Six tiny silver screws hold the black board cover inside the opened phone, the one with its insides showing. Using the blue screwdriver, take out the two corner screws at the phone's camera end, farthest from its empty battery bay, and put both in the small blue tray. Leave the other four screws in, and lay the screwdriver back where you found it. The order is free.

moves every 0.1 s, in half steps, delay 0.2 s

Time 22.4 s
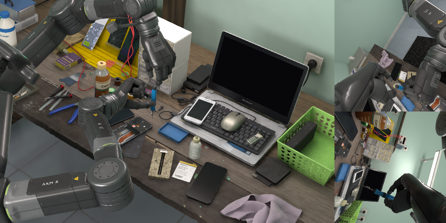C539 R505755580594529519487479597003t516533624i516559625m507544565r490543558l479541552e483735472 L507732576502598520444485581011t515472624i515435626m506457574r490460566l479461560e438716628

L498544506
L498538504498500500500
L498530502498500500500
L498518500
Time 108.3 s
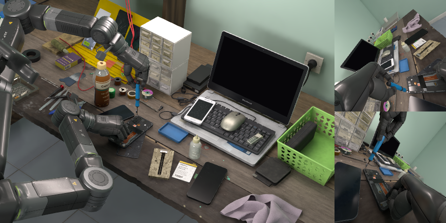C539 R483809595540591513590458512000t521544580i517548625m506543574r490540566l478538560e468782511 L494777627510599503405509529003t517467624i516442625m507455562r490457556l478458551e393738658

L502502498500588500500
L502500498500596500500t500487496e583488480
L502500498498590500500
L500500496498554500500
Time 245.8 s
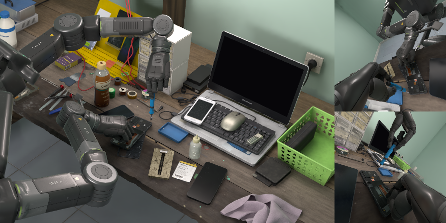C539 R486809594540591514590458513000t521544580i517548625m506544575r490540566l478539560e472776510 L507777617505600494516505599003t516467624i516442626m507455562r490457556l478458551e436739641

L498502500
L498504500
L498506500
L498506498
L498506498t500486496
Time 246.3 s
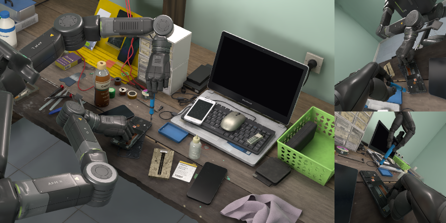C539 R486809594540591514590458513000t521544580i517548625m506544575r490540566l478539560e472776510 L507777617505600495516504599003t516467624i516442626m507455562r490457556l478458551e436739641

L498506498
hold
hold
hold
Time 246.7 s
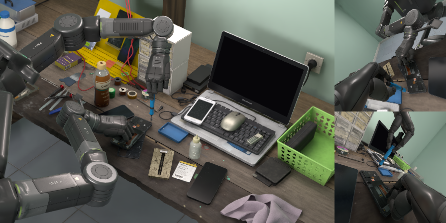C539 R486809594540591514590458513000t521544580i517548625m506544575r490540566l478539560e472776510 L507778617505600495516504599003t515466624i516442626m507455562r490457556l478458551e436739641

L498504496500458500500
L500504496500414500500
L498504500500394500500
L500504500500394500500
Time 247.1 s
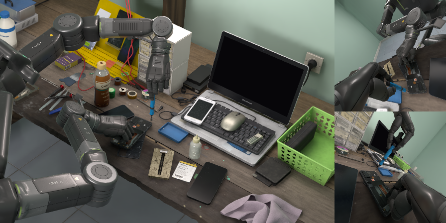C539 R486809594540591514590459512000t521544580i517548625m506544575r490540566l478539560e472776510 L507779617505600496505504600003t515466624i516442626m507455562r490457556l478458551e433739643

L502504498500400500500
L502504498500406498500
L500504498500414498500
L498504498500416498500
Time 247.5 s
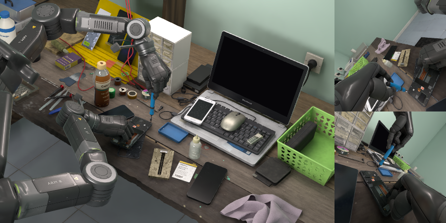C539 R486809594540591514590458513000t521544580i517548625m506544575r490540566l478539560e472776510 L507778618506600501435503576003t515466624i516442626m507455562r490457556l478458551e416736652

L498504498500418498500e490472494
L498504498500418500500
L500504500500416500500
L500504500502410500500
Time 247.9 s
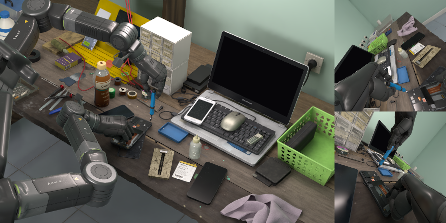C539 R486809594540591514590458513000t521544580i517548625m506544575r490540566l478539560e472776510 L508778618505600504403504524003t515466624i516442626m507455562r490457556l478458551e410730653

L498504500502402500500e554452455
L498504500502396500500
L498504500502392500500t503487496
L496504500502392502500e583482436
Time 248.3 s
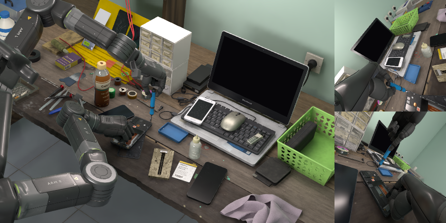C539 R486809594540591514590458513000t521544580i517548625m506544575r490540566l478539560e472776510 L508778618502600506408504460003t515466624i516442626m507455562r490457556l478458551e417721646

L496504500502392502500e586512444
L496504500502406502500
L496504498502430502500e552512460
L494504496502456500500e533518480
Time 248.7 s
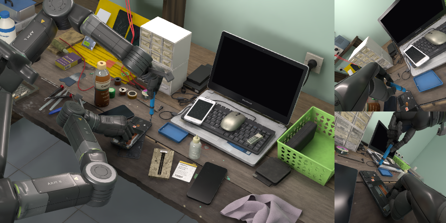C539 R486809594540591514590458512000t521544580i517548625m506544575r490540566l478539560e471776510 L507778619497600506464504407003t516467624i516442626m507455562r490457556l478458551e433717634

L496504496500480500500
hold
hold
hold
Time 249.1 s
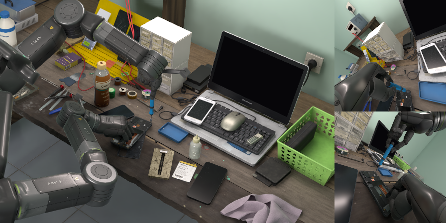C539 R486809594540591514590458512000t521544580i517548625m506544575r490540566l478539560e471775510 L507778619495600505498504400003t516466624i516442626m507455562r490457556l478458551e440720629

L498504498
L498502498
L498500498
L498498498
L498496498
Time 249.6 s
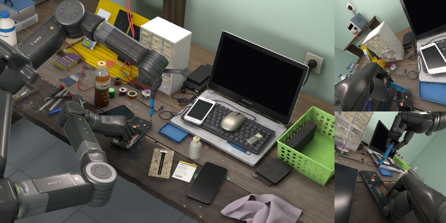C539 R486809594540591514590459513000t521544580i517548625m506544575r490540566l478539560e471775510 L507778619494600504498504400003t516466624i516442626m507455562r490457556l478458551e440720629

L498496498
L498494498
L498492496
L498492496
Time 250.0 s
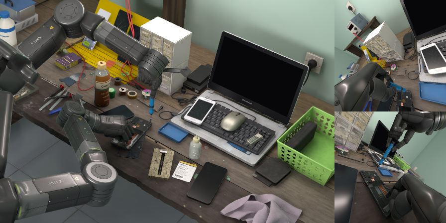C539 R486809594540591514590459513000t521544580i517548625m506544575r490540566l478539560e471775510 L507778619494600504498504400003t516467624i516442626m507455562r490457556l478458551e440719629

L498494498t501486496
L498496498
hold
hold
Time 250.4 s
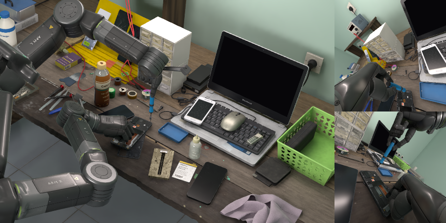C539 R486809594540591514590458513000t521544580i517548625m506544575r490540566l478539560e471775510 L507776619494600504498504400003t516467624i516442626m507455562r490457556l478458551e440719628

hold
hold
R500496498 L500496496502520500500
R500488498 L500492496502542500500
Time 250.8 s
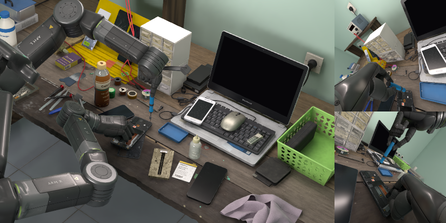C539 R486809594540591514590458513000t521544580i517548625m506544575r490540566l478539560e471775510 L507776619494600504498504400003t516466624i516442626m507455562r490457556l478458551e440718628

R500480498 L500488496500566500500
R500476498 L504486494500582500500e444508553
R504474498 L508484492500592498500
R508472496 L512484489500596498500
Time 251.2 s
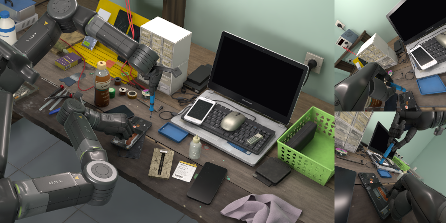C539 R487805594540591514590458512000t521544580i517548625m506544575r490540566l478539560e472774510 L507774619496600507463505407003t516466624i516442626m507455562r490457556l478458551e434717633

R512470493 L513482487502598498500
R512474493 L517484485502598498500
R514482495 L521490485500598498500e464538536
R516492495 L523496487500594498500e481542527
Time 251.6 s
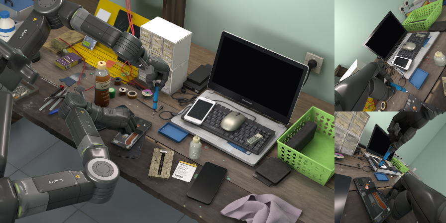C539 R489799594540591514590458512000t521544580i517548625m506544575r490540566l478539560e473772509 L510770617502600509411505454003t516466624i516442626m507455562r490457556l478458551e422721644

R518498493 L524500489500582498500e497536516
R514500493 L520500489498566498500e504526508
R508500496 L512500491498538498500e508514502
Le504510502
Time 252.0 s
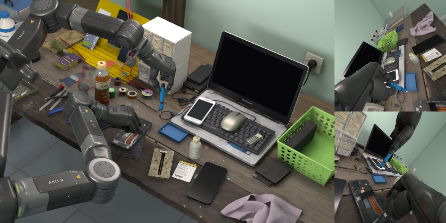C539 R492797593540591514590459513000t521544580i517548625m506544575r490540566l478539560e474770507 L516769614507600506402506517003t516466624i516442626m507455562r490457556l478458551e417729649

L498500496500502500500
hold
hold
hold
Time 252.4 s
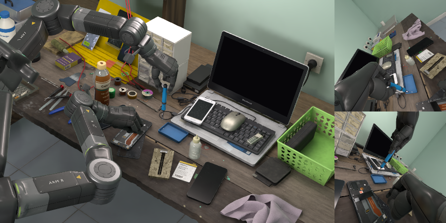C539 R493797593540591514590458513000t521544580i517548625m506544575r490540566l478539560e474770507 L517769614508600505404506528003t516466624i516442626m507455562r490457556l478458551e418731650

Lt500486495
hold
Rt500500508i499509502
Rt498493527i497527504
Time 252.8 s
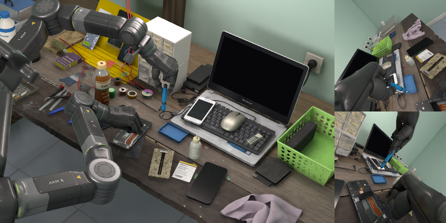C539 R493797593540591514590459513000t521544580i517548625m506544575r490540566l478539560e474770507 L517769614508600505404506528003t515466624i516442626m507455562r490457556l478458551e418731650

Rt496470542i498541503l501500500
Rt495451535i499549498
Rt496451517i500537495
Rt498471502
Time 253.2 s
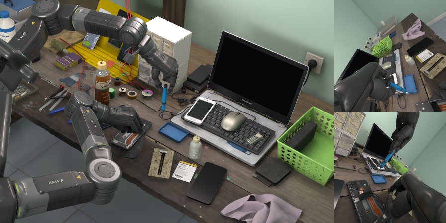C539 R493797593540591514590459513016t518529616i515577629m506544575r490540566l478539560e474770507 L517769614508600505404506527003t515466624i516442626m507455562r490457556l478458551e418731650

Rt499487498
hold
hold
R512500499506498506500t500506501i500497501 L502500496
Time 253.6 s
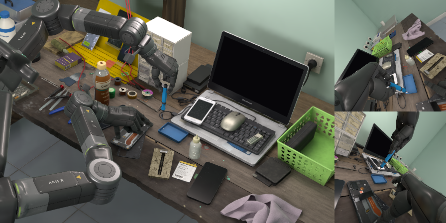C539 R493797593540591514590459513070t515490624i515606624m506544575r490540566l478539560e474770507 L517769614508600505404506527003t515466624i516442626m507455562r490457556l478458551e418731650

R528498501515496511500t500512501i500492502e515492477 L504502496
R536498500517496515500t500515501i500489502e519482471 L508504494
R536498502517496515500t500512500i500488501e517486473 L508504494
R534498502517496515500t500511500i500489500e515488475 L506502494
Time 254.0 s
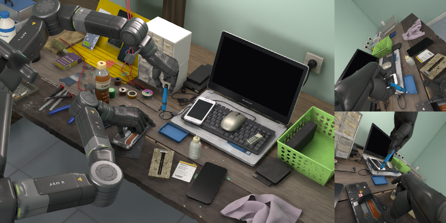C539 R497797594535592520592463512060t515497624i515600625m506544575r490540566l478539560e476770505 L517770613508600505404506527003t515466624i516442626m507455562r490457556l478458551e419731649

R532498503517494515500t500513500i500490500e515482473 L504502496
R534498502517494513500t500514500i500490500e513476473 L506502496
R534500502517496513500t500512500i500490500e511480475 L506502494
R534500502517496515500t500509500i500490500e509490478 L506504494t502487496
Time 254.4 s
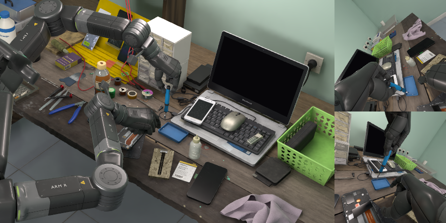C539 R504797595523592532595472511037t515512625i515586626m506544575r490540566l478539560e479767499 L519770613508600505404506527003t515466624i516442626m507455562r490457556l478458551e421731649

R534500502517496515500t500508500i500489500e509492480 L506502494
R532498503517496515500t500509500i500487500e507488482 L506502496
R534498502517496515500t500510500i500486500e505494482 L506502496
R534498502517496513500t500503499i500494499m500500499e503504484 L506502494
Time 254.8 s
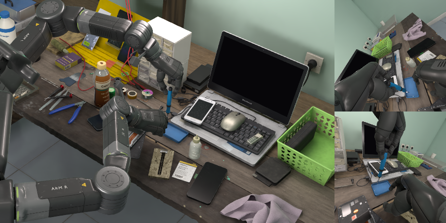C539 R511797597512589543598481511019t515524625i515573626m506544575r490540566l478539560e481764494 L521771612508600505404506527003t515466624i516442626m507455562r490457556l478458551e422731648

R534502502517496513500t501511497i502487496m500500497r500500498l501501498e503502486 L506504494
R534500502517494515500t500502500i500497500m499500500r500500499l501500500e503492488 L506502494
R534498502519494515500t501505499i501493499m500499500l500500499e504496492 L506502494
R532498503517496513500t501510496i502489496m500500498r500501498l500500498e502504496 L506502494
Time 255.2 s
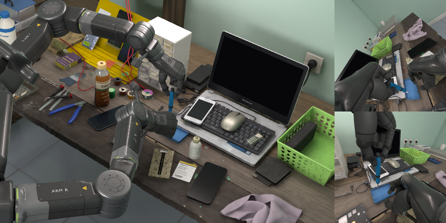C539 R518796598501584554599491513002t515534623i516559624m506544573r490540565l479539559e482763490 L523771611508600505404506527003t515466624i516442626m507455562r490457556l478458551e424731647

R530502501515498513500t500499500i500499500m500500501r500500501l500500501e500502500 L504502496
R518500501510498508500t499496502i499506502e500498502 L502500496500502500500
Rm500500502l500500502e500496502
R498500498i499505501 L498502498500500500500
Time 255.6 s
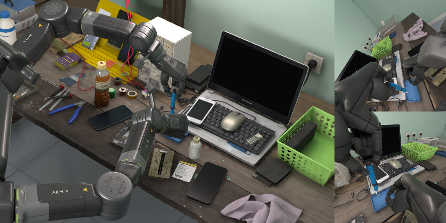C539 R525796600491577563599500515000t516538622i517554623m506543573r490540565l479539559e483763489 L524771611508600505404506528003t515466624i516442626m507455562r490457556l478458551e425731646

hold
R498504500 L498502498
R494516508500500502500 L498508498
R493528518 L498516498
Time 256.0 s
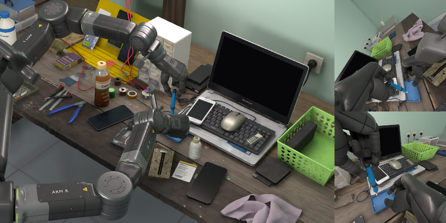C539 R525796600491577564599499515004t515533625i516560625m506543574r490540566l478539560e483763489 L524772610508600505404506528003t515466624i516442626m507455562r490457556l478458551e425731646

R493532524 L498520498
R493532526 L498518498
R493534524 L498514498
R493532522 L498514498
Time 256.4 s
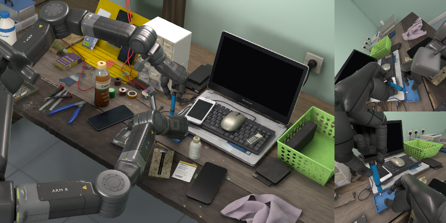C539 R524801604490577563599500516004t515533625i516560625m506543574r490540566l478539560e482766493 L524775611508600505404506528003t515466624i516442626m507455562r490457556l478458551e425731646

R495528520 L498512498
R497522516 L498510498
R496512508 L498506498
hold
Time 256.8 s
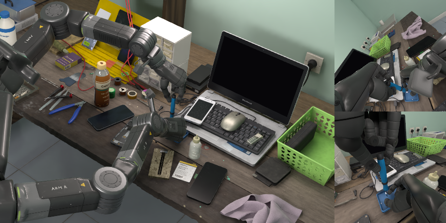C539 R524807610490577563599500516004t515533625i516560625m506543574r490540566l478539560e479769499 L524777611508600505404506528003t515466624i516442626m507455562r490457556l478458551e425732647

hold
hold
hold
R498502498 L496500498
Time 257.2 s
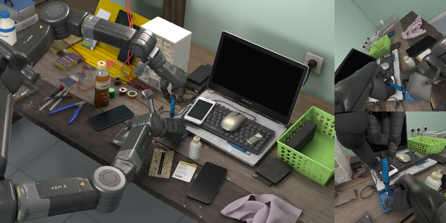C539 R523808610490577563599500516004t515533625i516560625m506543574r490540566l478539560e478770500 L524778611508600505404506528003t515466624i516442626m507455562r490457556l478458551e425733647

R498504498
hold
hold
hold
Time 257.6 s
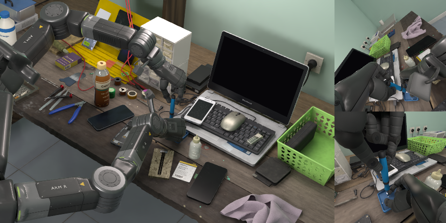C539 R523809610490577563599500515004t515533625i516560625m506543574r490540566l478539560e478770500 L524778611508600505404506528003t515466624i516442626m507455562r490457556l478458551e425733647

hold
Rt500502500i500499500
Rt499506500i500496500
hold
Rt499506499i500495500
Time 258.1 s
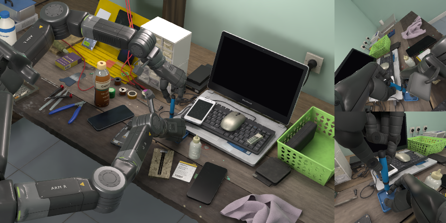C539 R523809610490577563599500516003t516534625i516560625m506543574r490540566l478539560e478770500 L524778611508600505404506528003t515466624i516442626m507455562r490457556l478458551e425733647

Rt499507499i500495500 L498502498
Ri500495500
Rt499502499
Rt500506498i501494498m500500499r500500499l501500498
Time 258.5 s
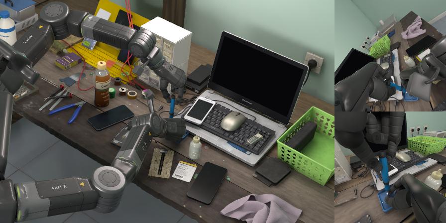C539 R523809610490577563599500516000t516539625i516555626m506543574r490540566l478539560e478770500 L524778611508600505404506528003t515466624i516442626m507455562r490457556l478458551e425733647

Rt500508497i501493497m500500497r500500497l501500497
Rt500510497i501493497
Rt500509497m500500497r500500497l501500497
Rm500500497r500500497
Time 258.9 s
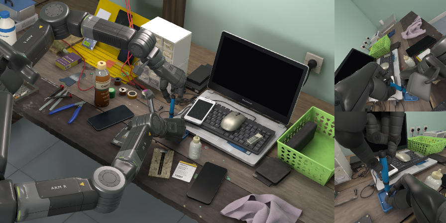C539 R523809610490577563599500516000t516540624i517552625m506543572r490540564l479539558e478770500 L524778611508600505404506528003t515466624i516442626m507455562r490457556l478458551e425733647

Rm500500497l500500498
Ri501494498m500500497r500500497l500500498
hold
Rm500500497r500501498l500501498
